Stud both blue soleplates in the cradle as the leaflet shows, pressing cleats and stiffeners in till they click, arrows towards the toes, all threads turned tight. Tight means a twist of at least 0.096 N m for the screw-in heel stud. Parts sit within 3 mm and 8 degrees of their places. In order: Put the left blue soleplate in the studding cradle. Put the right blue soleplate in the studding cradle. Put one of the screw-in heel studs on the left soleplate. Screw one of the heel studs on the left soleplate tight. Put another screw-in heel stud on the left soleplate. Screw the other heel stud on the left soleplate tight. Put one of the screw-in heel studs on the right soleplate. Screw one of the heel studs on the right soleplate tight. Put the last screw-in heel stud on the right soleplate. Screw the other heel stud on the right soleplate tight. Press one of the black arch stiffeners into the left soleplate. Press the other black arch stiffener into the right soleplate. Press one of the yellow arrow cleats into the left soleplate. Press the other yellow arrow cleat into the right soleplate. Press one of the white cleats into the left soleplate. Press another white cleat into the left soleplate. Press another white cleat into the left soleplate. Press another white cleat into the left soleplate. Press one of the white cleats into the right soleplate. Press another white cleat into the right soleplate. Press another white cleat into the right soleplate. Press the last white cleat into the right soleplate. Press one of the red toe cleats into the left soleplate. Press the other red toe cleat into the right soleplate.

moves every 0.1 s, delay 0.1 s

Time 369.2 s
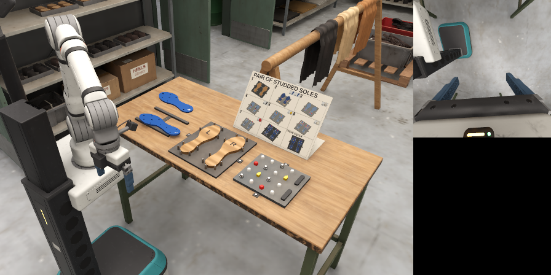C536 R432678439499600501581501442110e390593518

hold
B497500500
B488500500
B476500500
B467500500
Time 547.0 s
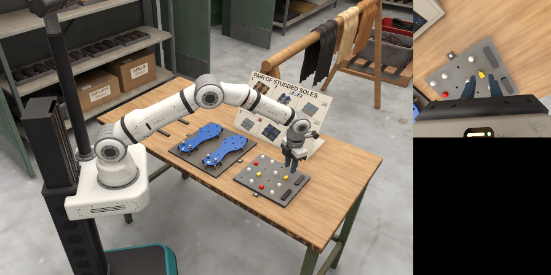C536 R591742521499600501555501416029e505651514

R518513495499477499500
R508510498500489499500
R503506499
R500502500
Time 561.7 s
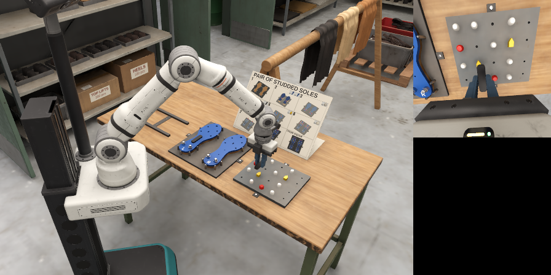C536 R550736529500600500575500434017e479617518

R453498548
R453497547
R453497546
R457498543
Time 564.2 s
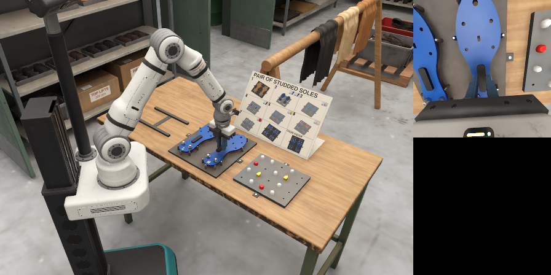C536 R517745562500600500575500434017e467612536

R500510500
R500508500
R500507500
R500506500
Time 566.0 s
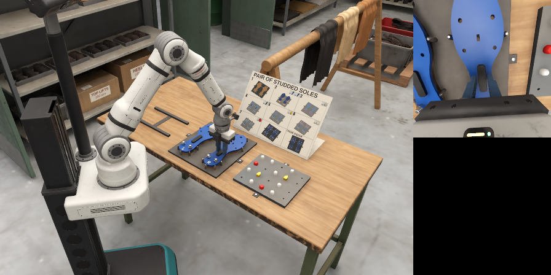C536 R517750562500600500575500434025e470614538

R502483498
R511476491
R521476481
R535484469
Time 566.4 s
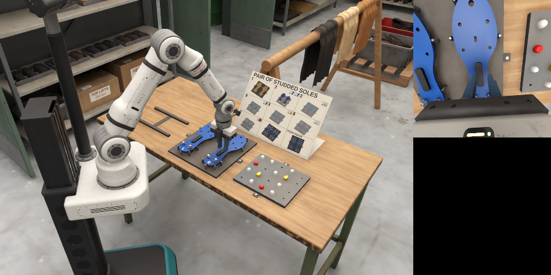C536 R521742559500600500575500434025e467611533

R545494460
R552501455
R553503455
R548504458
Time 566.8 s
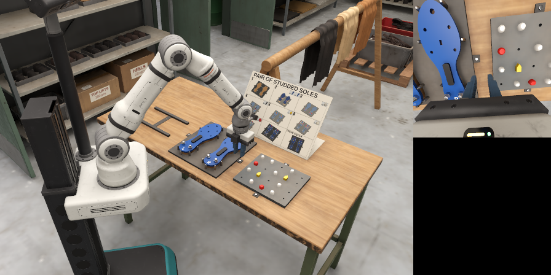C536 R538740544499600500575501434025e474614527

R543505462
R533510471
R523514480
R512514490
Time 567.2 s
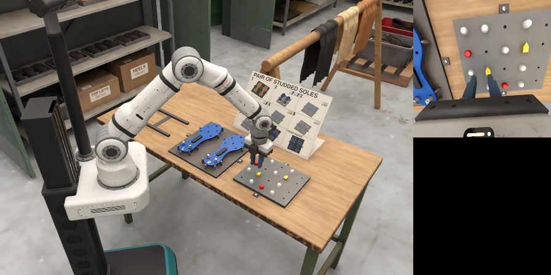C536 R554744529499600500575501434025e486623519

R505510496
hold
hold
hold
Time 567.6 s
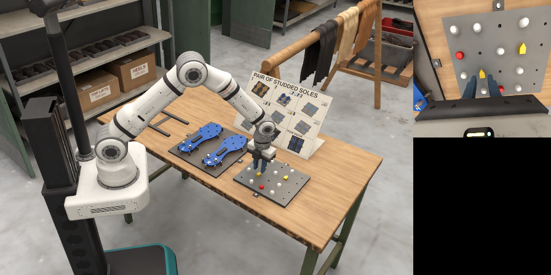C536 R555747528500600500575500434025e487625519

R500500500500499500500
hold
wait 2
R500506500
R500513500
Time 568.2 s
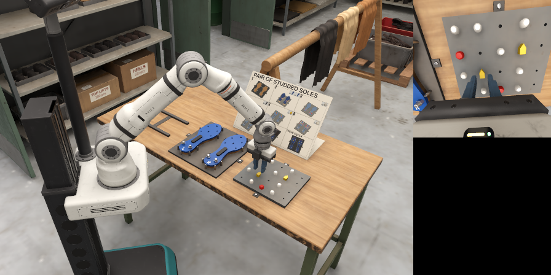C536 R555747528500600500576500435025e488625519

R500516500
R500515500
R499511500
R500508500
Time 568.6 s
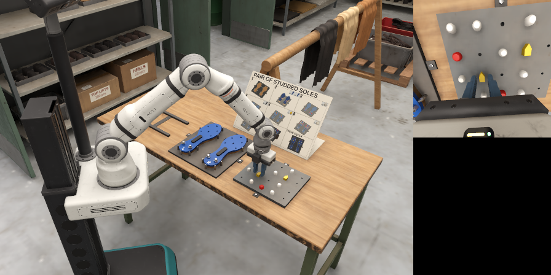C536 R555753528500600500576500435025e490628519

hold
hold
hold
R499500500500499500475
hold
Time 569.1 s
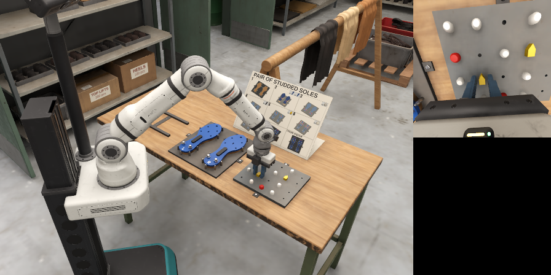C536 R555755528500600500576500435025e491629519

hold
hold
hold
hold
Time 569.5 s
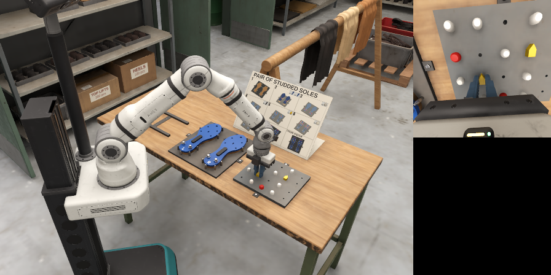C536 R555755528500600500577500436013e491629519

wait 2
R500495500
R500490500
R500481501
R498473503
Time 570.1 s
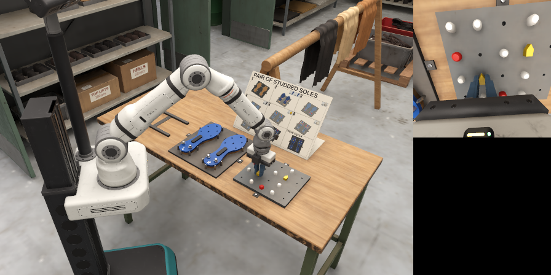C536 R555751528500600500577500436013e489627519

R492467511500501500500
R483466522
R473476537
R465487548
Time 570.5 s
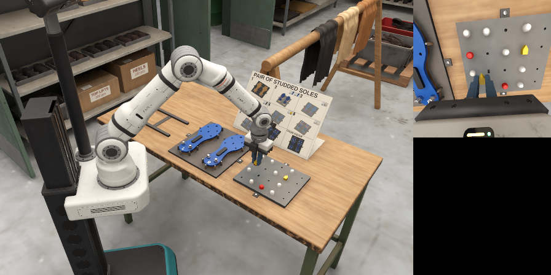C536 R551740534500600500576500435013e483621520

R461496554
R460497555
R460497555
R460498554
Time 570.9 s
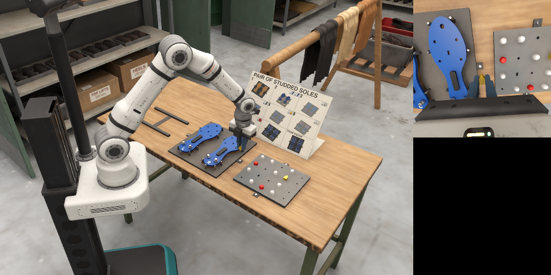C536 R536737556500600499576499435013e474615530

R461498555501501500500
R461498555
R460498555
R461497554
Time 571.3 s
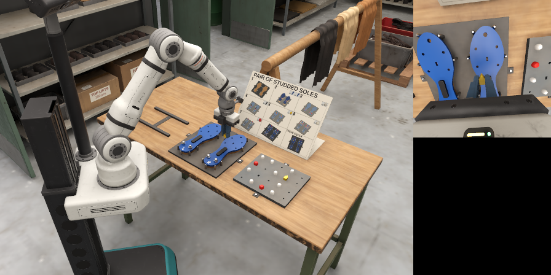C536 R519737581501600500575499434013e464612543

R464498550
R469499544
R475503535
R481506526
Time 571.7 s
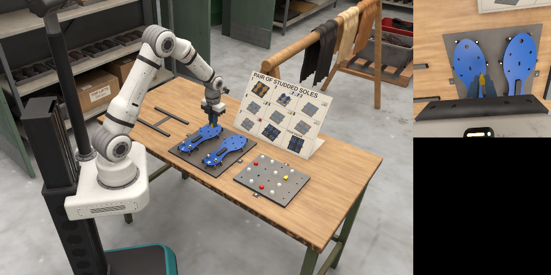C536 R506736599501600500575499434013e458613552

R489507515
R496507507
hold
hold
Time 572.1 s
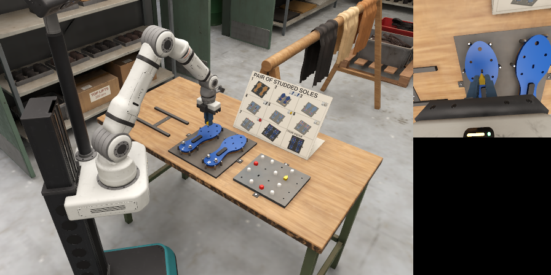C536 R503739603500600500575500434013e457615555

hold
hold
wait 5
R499507500
R499514500
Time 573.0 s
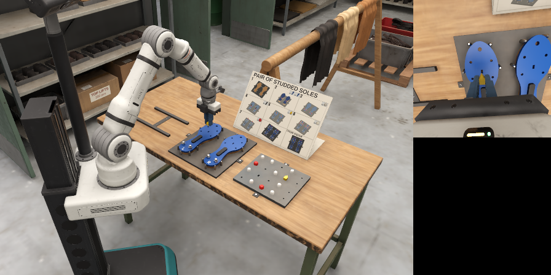C536 R503740603500600500575500434013e458615555

R500518500
R501516500
R500513499
R499511499
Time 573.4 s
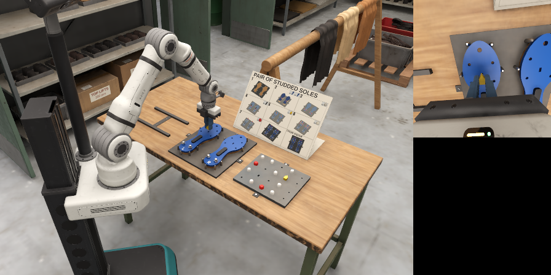C536 R503746603500600500575500434013e459618557

R500508500
R500506500
R500506500
R500507500
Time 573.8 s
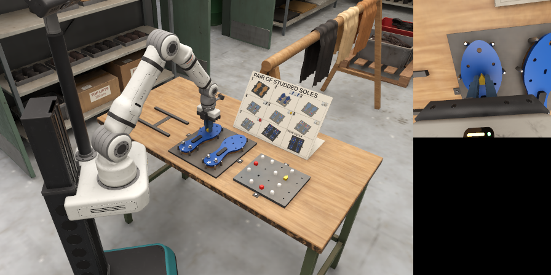C536 R503749603500600500575500434013e461620559

R500508500
R500510500
hold
hold
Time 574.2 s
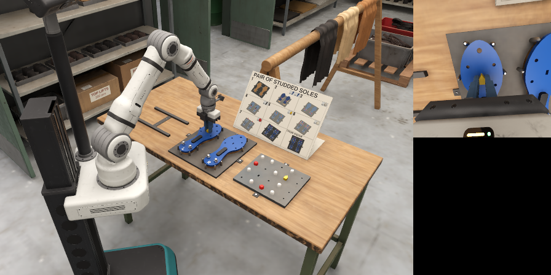C536 R503750603501600500575500434013e461620559

R500505500
R500501500500500501510
R500500500500500501509
hold
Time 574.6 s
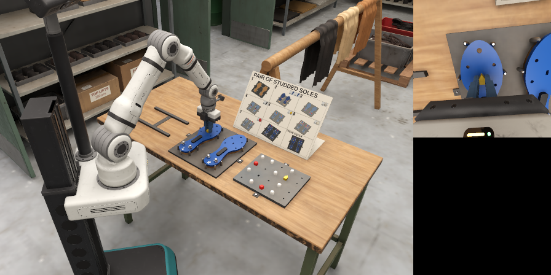C536 R503750603500600500575500434013e461620559

hold
R500499500
R500492500
R502484498500500500503
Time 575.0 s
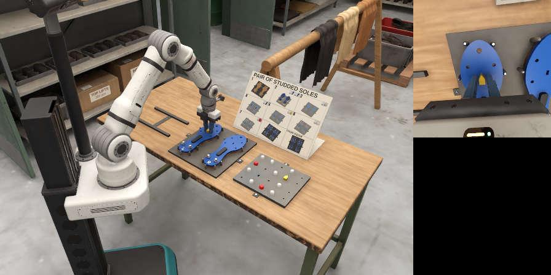C536 R503750603500600500575500434022e461620559

R508476491
R517475482
R530482471
R540492461
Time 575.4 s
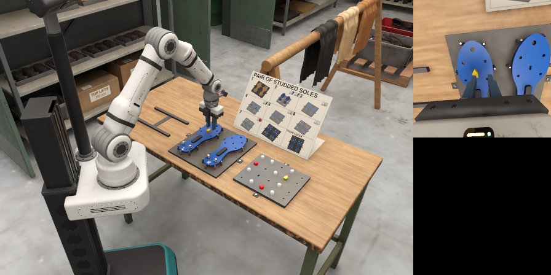C536 R508741598500600500575500434025e460616554

R546499455
R547501454
R548501454
R548501454
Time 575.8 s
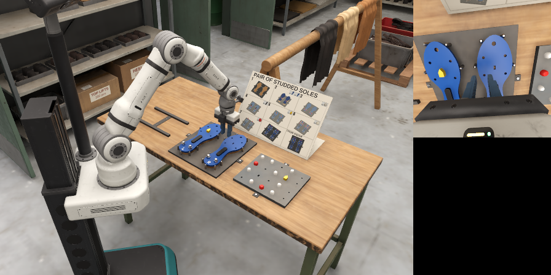C536 R528740578499600501575501434025e471617543

R548501453499499499500
R547501453
R547501454
R547501454
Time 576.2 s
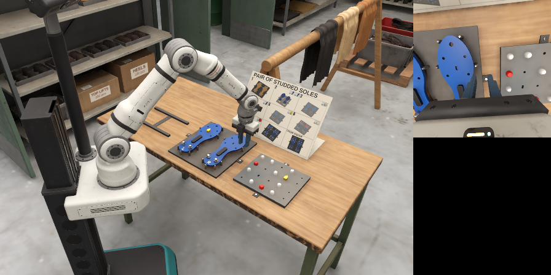C536 R544741562499600500576501435025e478620536

R548501454
R547501454
R547501454
R546501455
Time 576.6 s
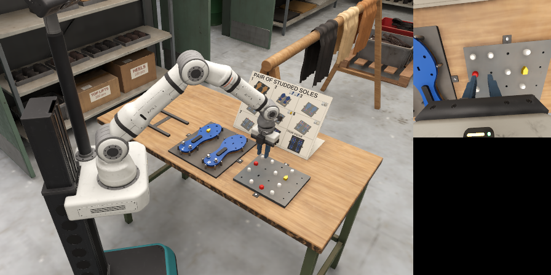C536 R566741541499600500576501435025e490629524

R543502458
R537504463
R529509472
R520513480
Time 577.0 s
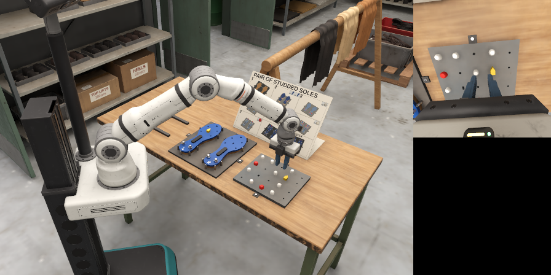C536 R579742526499600500576501435025e497637518

R511513490500499499500
R504509496
R500504500
hold
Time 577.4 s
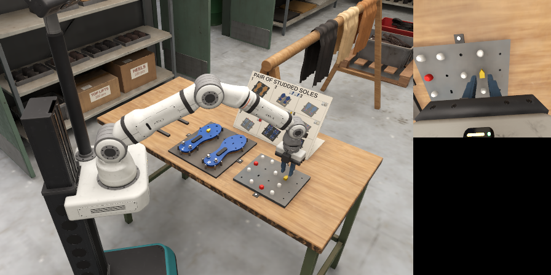C536 R583747523500600500577500436025e501644515

hold
hold
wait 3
R500506500
R500512500500501500500
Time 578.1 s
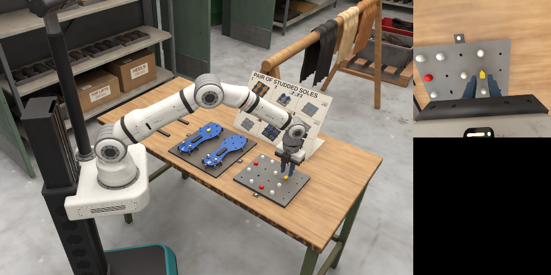C536 R583747523500600500577500436025e501644516

R500516499
R500515499
R500511500
R500507500
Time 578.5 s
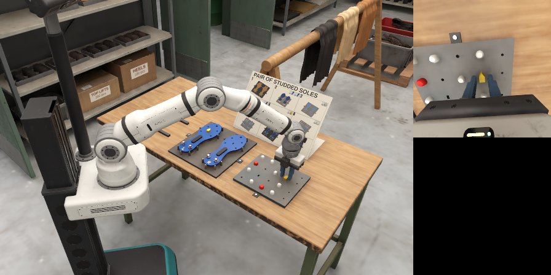C536 R583754522500600500576500435025e503647516

R500504500
hold
hold
R499499500500500500475
hold
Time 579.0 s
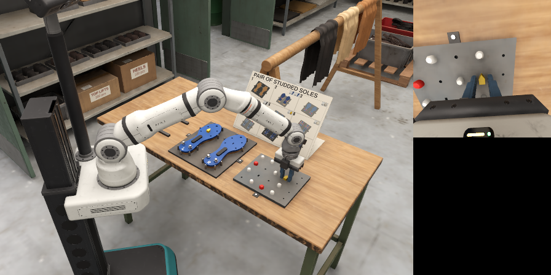C536 R583755522500600500576500435025e503648516

hold
R500500500
hold
hold
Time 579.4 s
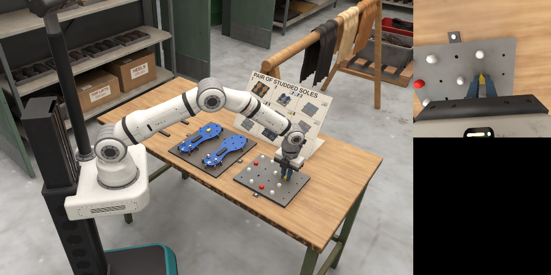C536 R583755522500600500576500435014e503647516

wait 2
R500496500
R500490500
R499481501
R497474503
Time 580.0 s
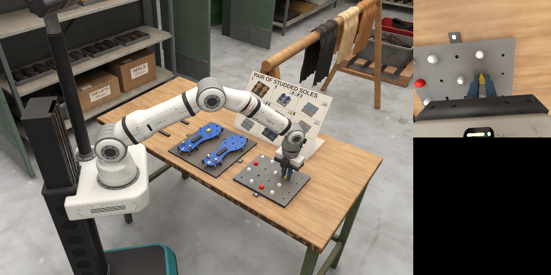C536 R583752522500600500576500435013e502646516

R491467510
R481466519
R469475532
R459487542
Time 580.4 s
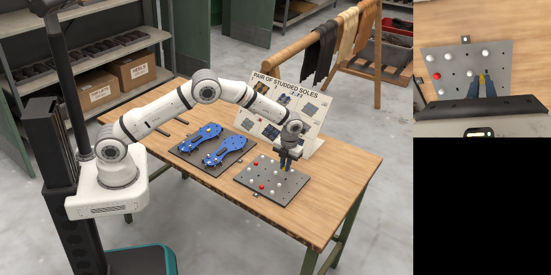C536 R578740528501600500576500435013e495635519

R455495548
R454496549
R454497548500501501500
R454497548
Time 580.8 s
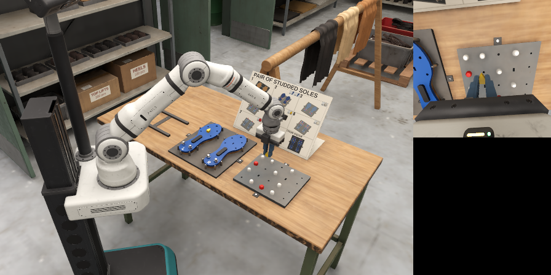C536 R561737547501600500576499435013e485625528

R455497548
R455497548
R458498544
R463499539
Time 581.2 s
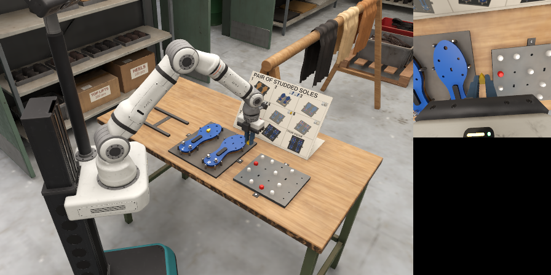C536 R543736566500600499575499434013e475619537

R470502531
R478505523
R487508513
R495508506
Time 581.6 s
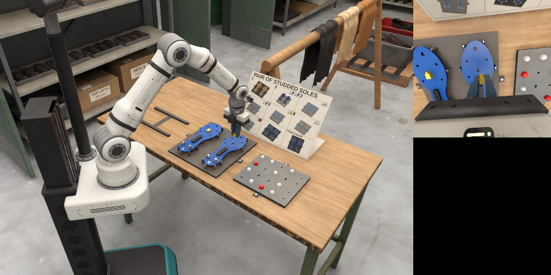C536 R532737578500600499575500434013e471618543

hold
R500501500
hold
hold
hold
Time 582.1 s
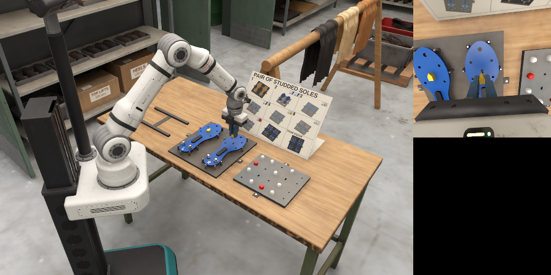C536 R532739579500600500575500434013e472618543

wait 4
R500506500
R500513500
R500517500
R500516499
R499514499
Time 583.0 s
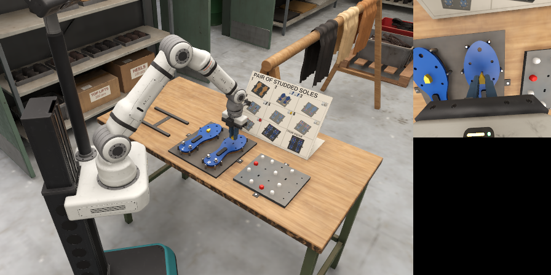C536 R532743579500600500575500434013e474620544

R500511500
R500509500
R500507500
R500506500
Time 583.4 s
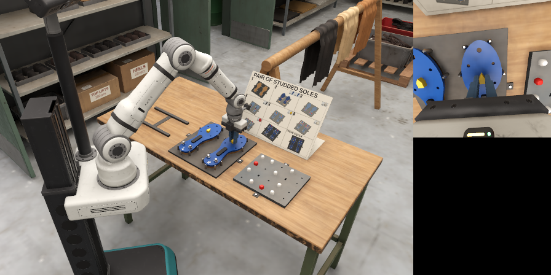C536 R532748579500600500575500434013e476623545

R500506500
R500508500
R500511500
R500511500500499500500
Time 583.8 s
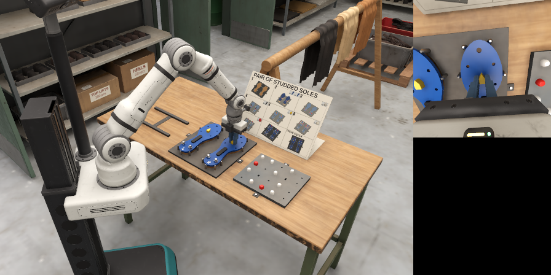C536 R532750579500600500575500434013e476624546

hold
hold
R500505500
R500501500500500501510
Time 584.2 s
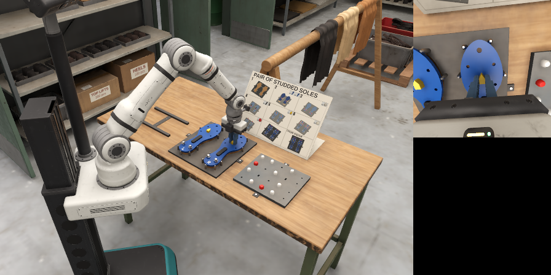C536 R532750579501600500576500435013e476623546

R500501500500500500509
R500500500
hold
R500498500
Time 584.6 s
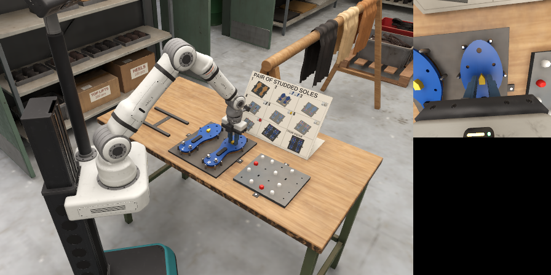C536 R532750579500600500576500435022e476623546

R500492499
R500484497500500500505
R503477489
R507476478
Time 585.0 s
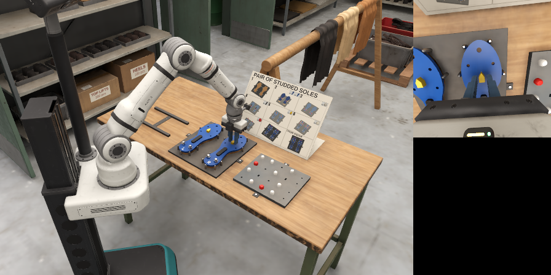C536 R532746578500600500576500435022e474620543

R514483463
R518493450
R520501442
R521503441
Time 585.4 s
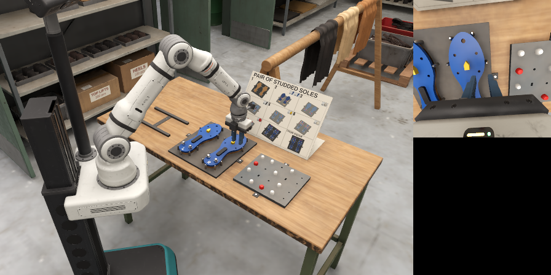C536 R537740562500600500576500435027e475617533

R519504446
R516506453499501500500
R512511464
R509514475
